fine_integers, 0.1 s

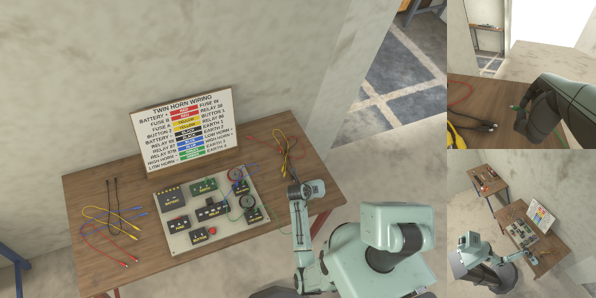R 541 -250 44, 44 -10 -89, -22 -98 0, 0, tips 23 42 128, 25 66 131, 8 53 79, -14 50 71. Base. Camera -84 447 1574, 52 -21 -83, -33 -94 3
54069,-25038,4410,29846,-3246,7190,0,2260,4229,12803,2504,6553,13074,813,5320,7897,-1354,5029,7059,0,0,0

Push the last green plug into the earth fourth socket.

56536,-23661,6476,30503,-1403,6392,26,2350,4712,12719,2571,6178,12880,812,5417,7660,-1352,5081,6906,15,0,3
